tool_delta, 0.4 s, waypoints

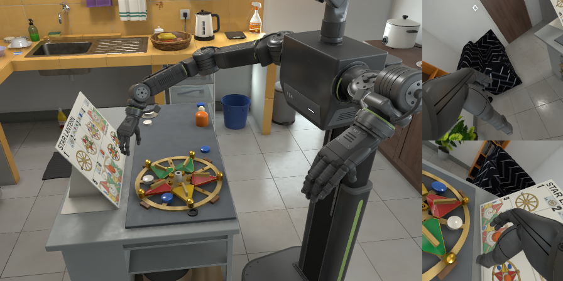R -293 701 1099, 0 100 1, -42 1 -91, 62, tips 13 2 104, 20 77 105, 5 76 105, -8 34 54, -18 33 49. L 214 403 506, 0 100 0, 93 0 36, 81, tips 13 10 103, 18 -89 104, 3 -90 105, -11 -90 102, -24 -88 86. Base. Camera 830, 0 52 85, 100 0 0

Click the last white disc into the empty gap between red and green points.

R439475498499500547501t500499500i500500500m500500500r500500501l501500501 L499500500t500500500 B500500500
